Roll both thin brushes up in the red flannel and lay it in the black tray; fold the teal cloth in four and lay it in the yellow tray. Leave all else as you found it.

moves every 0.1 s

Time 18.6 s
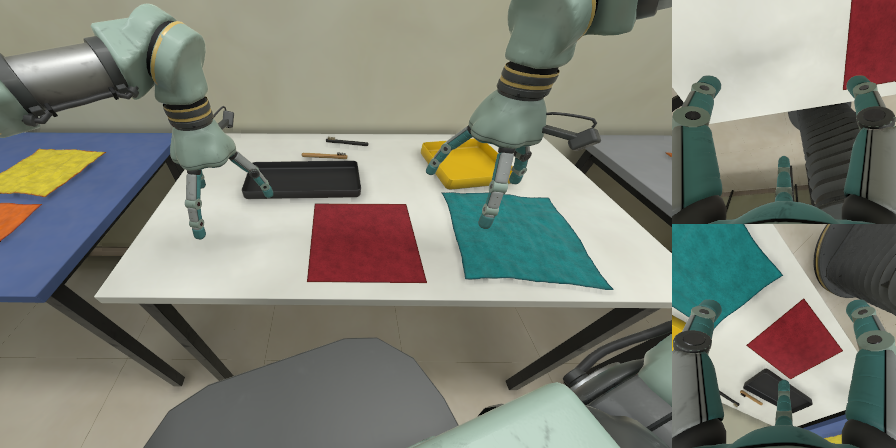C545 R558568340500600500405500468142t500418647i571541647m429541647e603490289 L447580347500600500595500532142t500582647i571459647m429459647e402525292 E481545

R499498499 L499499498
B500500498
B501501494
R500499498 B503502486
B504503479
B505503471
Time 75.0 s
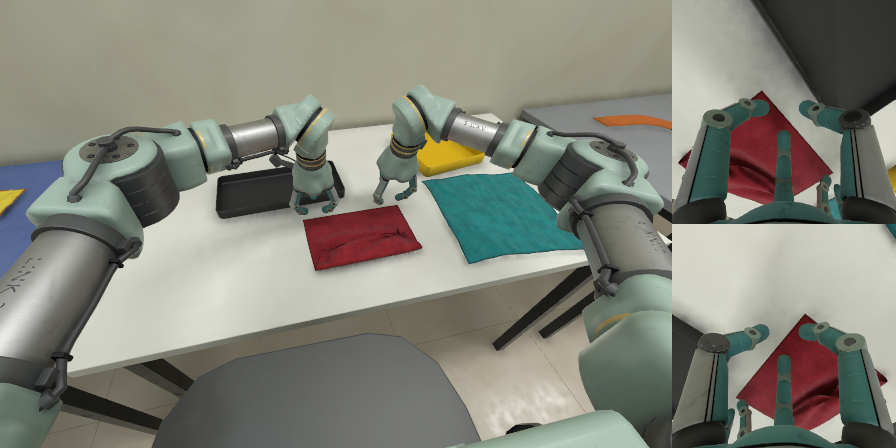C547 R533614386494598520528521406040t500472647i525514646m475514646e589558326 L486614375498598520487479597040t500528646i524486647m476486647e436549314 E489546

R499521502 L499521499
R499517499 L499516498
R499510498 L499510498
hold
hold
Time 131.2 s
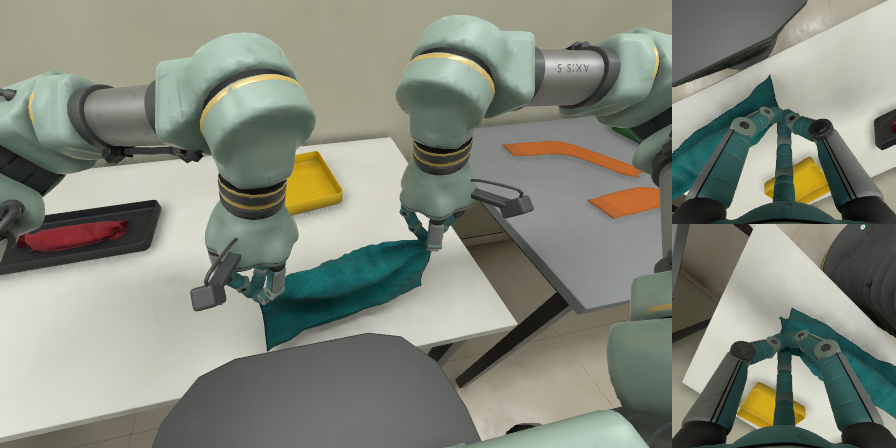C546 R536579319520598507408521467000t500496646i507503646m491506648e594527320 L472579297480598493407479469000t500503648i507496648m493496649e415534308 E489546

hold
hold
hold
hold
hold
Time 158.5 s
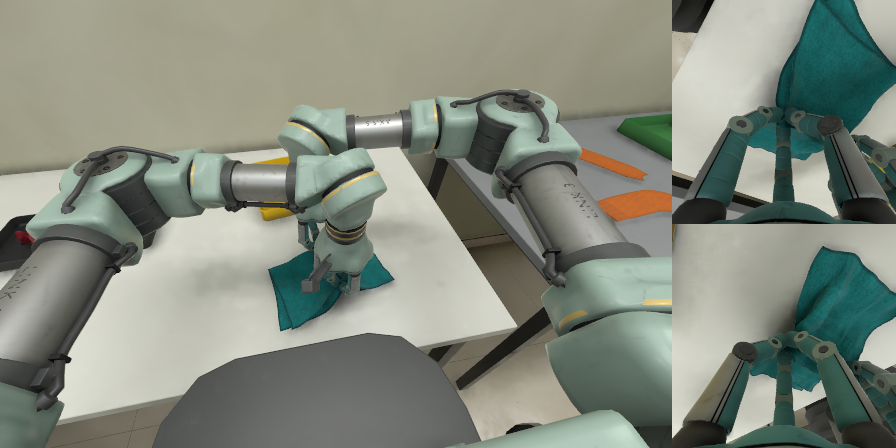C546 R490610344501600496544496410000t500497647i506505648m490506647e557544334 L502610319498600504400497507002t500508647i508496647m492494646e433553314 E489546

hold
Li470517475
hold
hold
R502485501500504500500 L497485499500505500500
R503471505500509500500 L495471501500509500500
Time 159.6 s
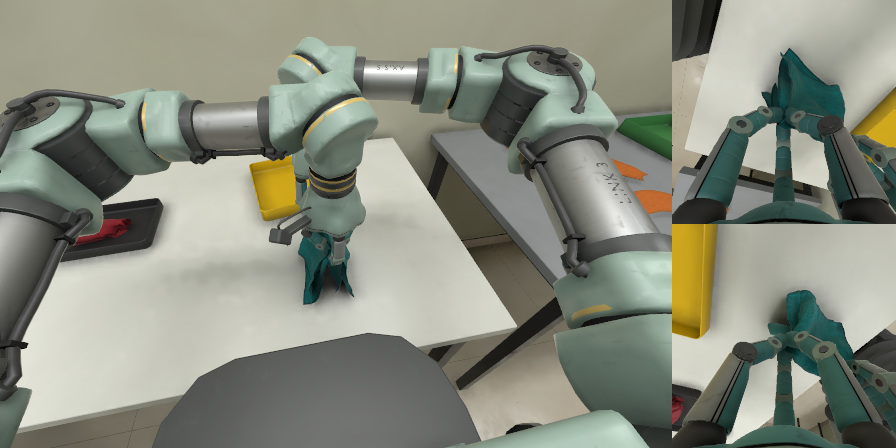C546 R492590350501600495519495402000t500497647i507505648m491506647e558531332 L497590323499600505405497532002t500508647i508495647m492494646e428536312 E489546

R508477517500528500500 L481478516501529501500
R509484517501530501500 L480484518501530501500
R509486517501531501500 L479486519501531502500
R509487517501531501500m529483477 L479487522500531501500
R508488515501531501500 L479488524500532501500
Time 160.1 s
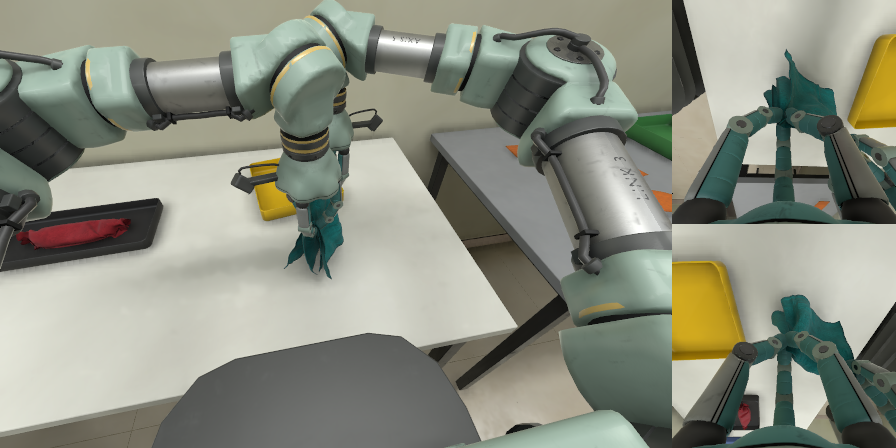C547 R495582358497600496475495403000t500497647i507505648m491506647e561529331 L488582331500600506428496569002t500508647i508495647m492494646e421527308 E489546

R507490515501531501500 L479490526501532501500
R506492514501531501500 L479492528501531502500
R506494515501531502500 L480494531502531502500
R504496516502530503500 L480496535503531503500
R502499519504530504500 L480499539505531504500
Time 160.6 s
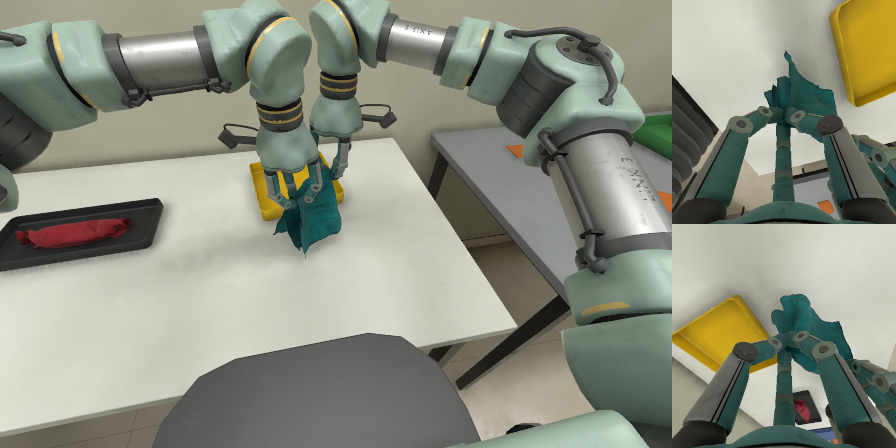C547 R498579365493600499435495424000t500497647i507505648m491506647e563529331 L480579344500600507467494594002t500508647i508495647m492494646e418523306 E489546

R500502521506530504500 L480503543506531505500
R498506522507530504500 L481506545507530505500i470518475
R496509523508529505500i470480473m527488479 L481509546507529505500
R493513526509524505500 L482512546509524505500
R490516531510517506500 L482516546511517505500
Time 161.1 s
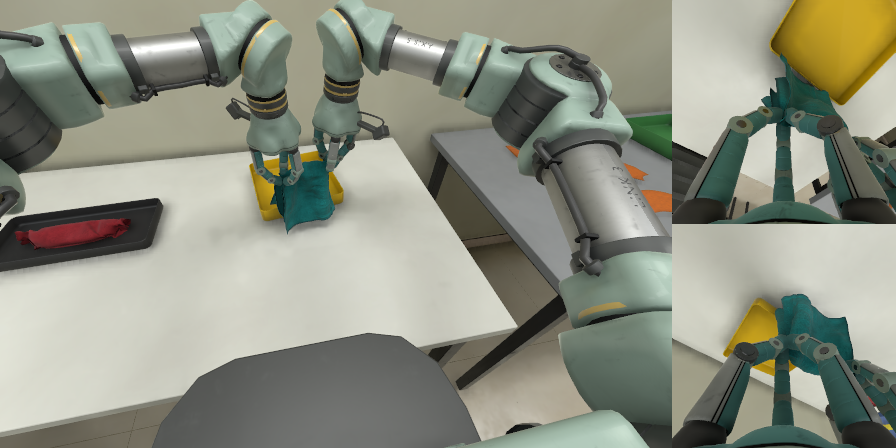C547 R497582375489599512409495458000t500499646i504507648m492502645e563534332 L472583364498599516510484598002t500508647i508495647m492494646e420525307 E489546

R487520537512509506500 L483519545513510505500
R485523541514503506500 L483523545514504506500
R483525542515501505500 L484525543515501506500
R483526541515500505500 L485526541515500506500
R485526538514500505500 L486526537514500505500
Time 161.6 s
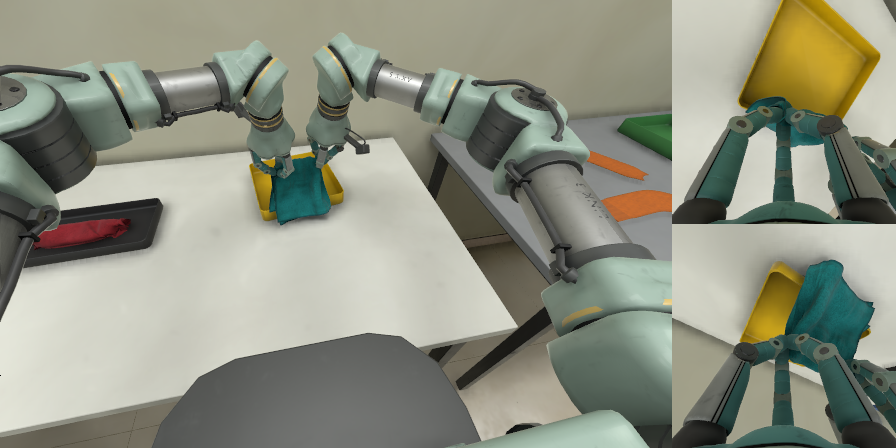C547 R491593393483593532407495465000t500499646i504507648m491502646e558544334 L465593384492593535520467592002t500508647i508495647m492494646e423533310 E489546

R487525534512500504500 L487524533512500504500
R488524531511500504500 L488524531511500503500
R489524529510500503500 L489524529510500503500
R489525528510500504500 L489525529510500503500
R489525528510500503500 L489525528510500504500
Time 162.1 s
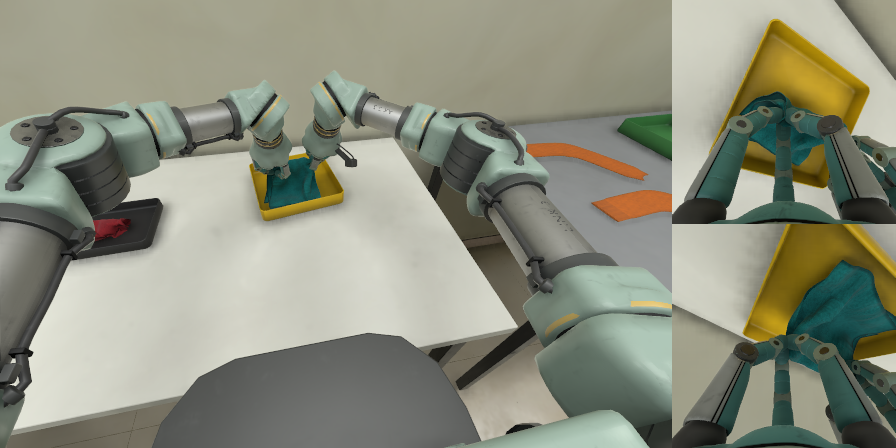C547 R486604408478586546407496464000t500499646i504507648m491502646e552555334 L460604399488586549522454586002t500508647i508495647m492494646e426543312 E489546

R489525528510500504500 L488526528510500504500
R489525528510500503500 L489525527510500504500
R490523526509500503500 L489523526509500503500
R491520522508500503500 L492520522508500502500
R495512514 L494512514
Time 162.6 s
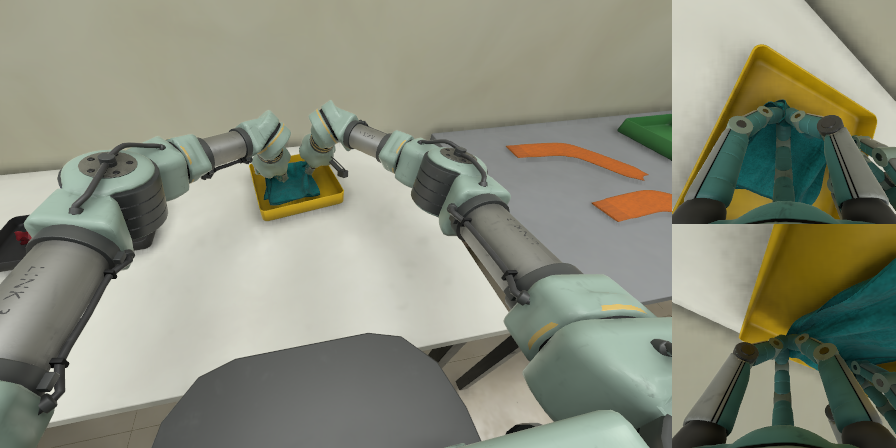C547 R481614421474578556407496463000t500499646i504507648m491502646e542565333 L455614411484578560524444579002t500508647i508495647m492494646e432555314 E489546

R498505505503500501500 L497505505503500501500
hold
hold
hold
L500499498
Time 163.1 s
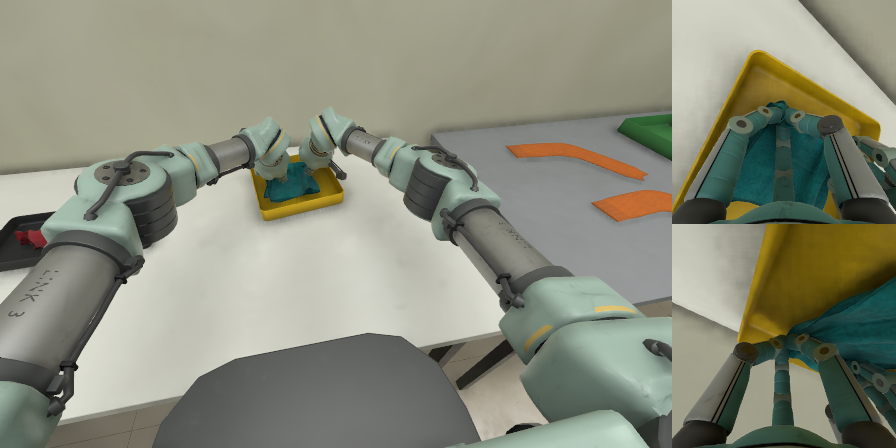C547 R480616423473577558407496463000t500499646i504507648m491502646e540567333 L454616413483577562525442578002t500508647i508495647m492494646e434557314 E489546

R500499498
R500498498t500518488i476482478m524489482 L500498498t500481487i474516479m523514481
R500496498t500498497i494492491m508499493 L500496498t500498495i491505491m507505492
R500494499t500481500i516505498m488510500 L499494499t500517500i513493499m487493500
R500493499t500472501i521508499m481515501 L499494499t500519500i521488500m480489501
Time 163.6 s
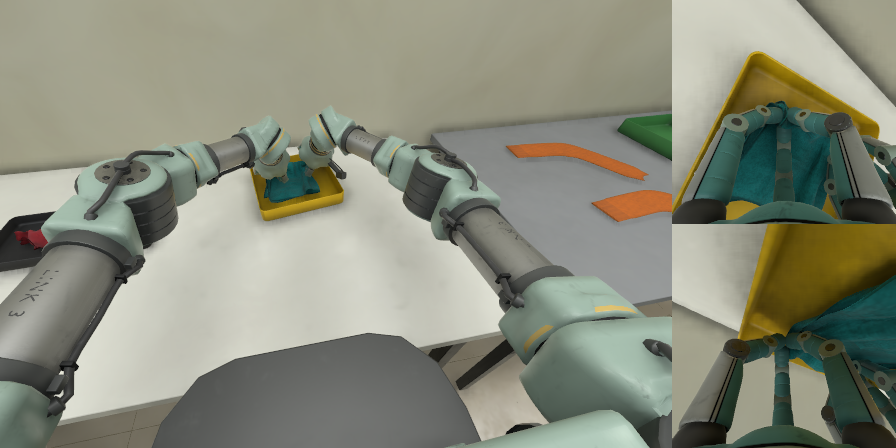C547 R480615423473577558407496463009t500488645i510507645m487506644e540566333 L454615414483577562525442578014t500517645i512494645m487493644e434557314 E489546

R500494499t500478502i522511502 L499494499t500524502i523486502m478487503
R500494499t500485501 L500494499t500513501i513492501m487493501
R500489497t500493500 L500489497t500505500m495498500
R502479493 L502479494
R504470489 L502469489t500499500m501500500
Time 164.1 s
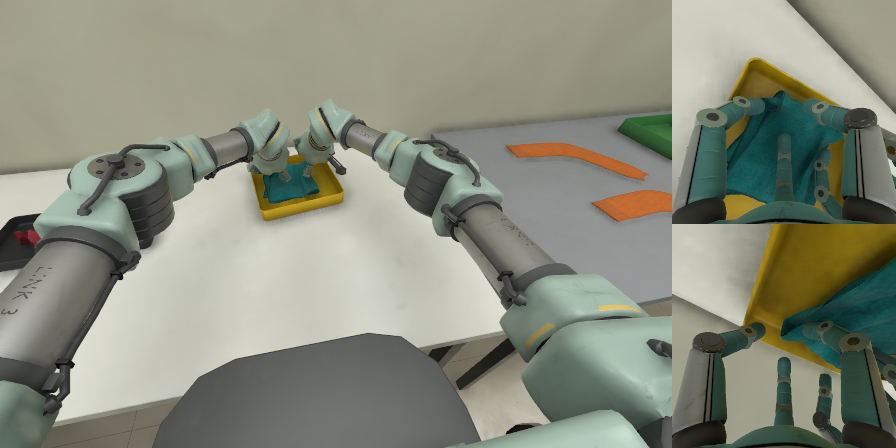C547 R480611423473577558407496463049t500467647i528517647m472517646e540564333 L454611413483577562525442578051t500533646i529483646m471484646e434555314 E489546

R507464486 L502462484
R514463482498500499500 L498462475498501500500
R524465475495500497500 L493465462494502500500
R536467468492500495500 L487468450490503500500
R544470462490500494500 L484471440488503500500
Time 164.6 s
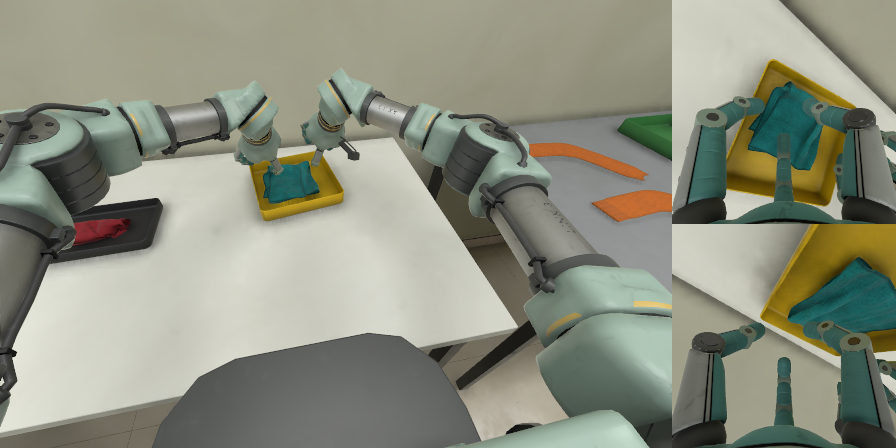C547 R489597413476581554407497463050t500467647i529517647m472517646e554555334 L452597400484580557527448581050t500533647i529483646m472483646e421541311 E489546

R549471459489500494500 L483472435487503500500
R552472458489500494500 L482473433486503500500
R551472458489500494500 L482473434486503500500
R551473460489500493500 L481473435486503499500
R545476464490499494500 L483476442488503499500
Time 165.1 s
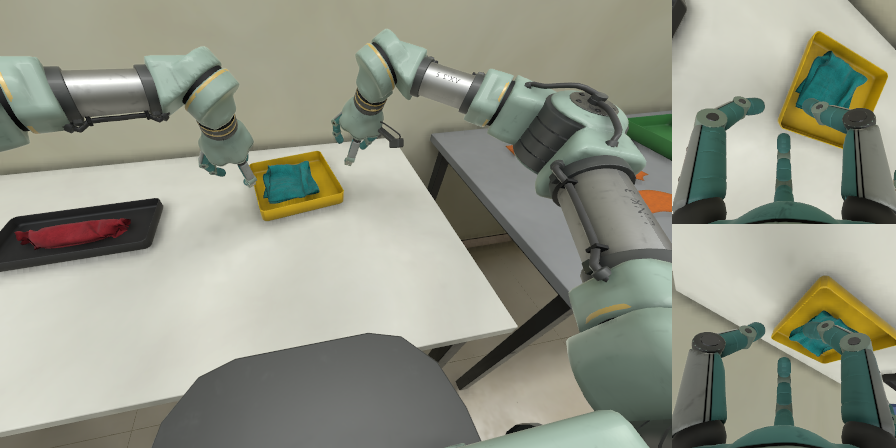C547 R511586396484590541407500464050t500467647i529517647m472517646e575543331 L444585372486590542530463588050t500533647i529483646m472483646e403526300 E489546

R536481471491499495500 L486481452490503500500
R523487480494500497500 L491488468493502500500
R512493490 L496493483
hold
L500498499499500500500
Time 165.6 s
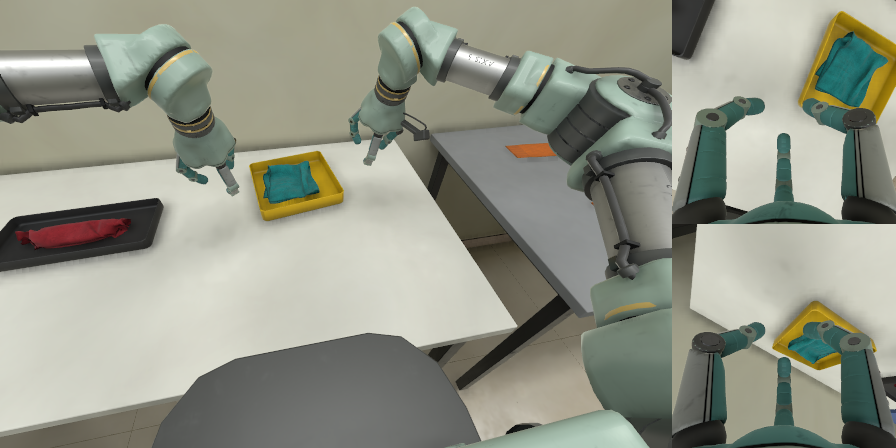C546 R519582390487593535407501463050t500467647i529517647m472517646e583538328 L441582362487593536532470590050t500533647i529483646m472483646e396520294 E489546

L500499499
R500498498
hold
hold
hold
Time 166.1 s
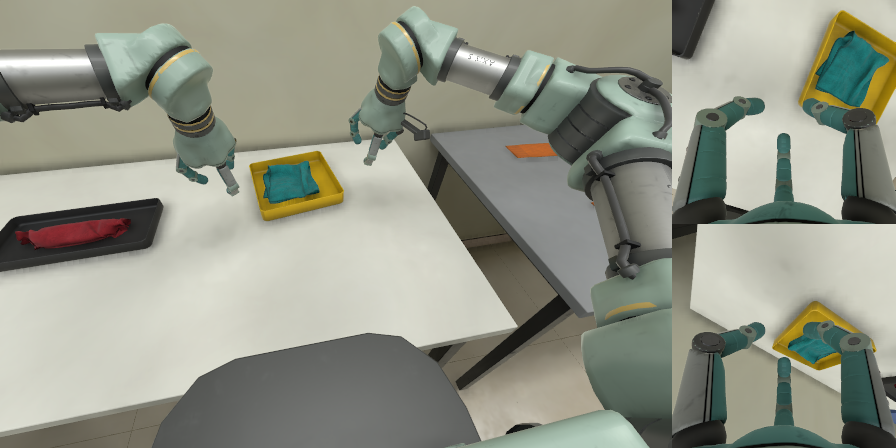C546 R519582390487593535407501463050t500467647i529517647m472517646e583538328 L441582362487593535532470590050t500533647i529483646m472483646e396520294 E489546

hold
hold
hold
hold
hold
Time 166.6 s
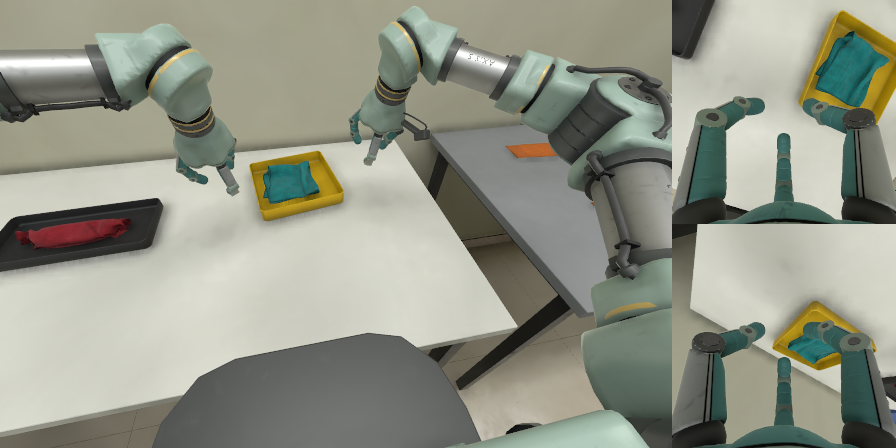C547 R519582390487593535407501463050t500467647i529517647m472517646e583538328 L441582362487593535532470590050t500533647i529483646m472483646e396520294 E489546

done
